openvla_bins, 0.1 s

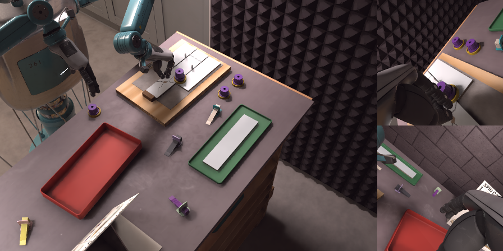R -309 -133 1236, 3 62 79, 69 56 -47, 96, tips 15 -12 123, 21 106 124, 4 106 125. L -83 -179 1466, 4 60 80, -81 49 -32, 1, tips 15 -38 124, 24 -52 126, 6 -57 126. Base. Camera 1130, -3 -62 -79

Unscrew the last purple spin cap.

128 128 128 128 128 128 255 128 128 128 128 128 128 128 128 128 134 122 127 128 128 128 48 128 133 128 128 124 128 128 123 127 128 128 128
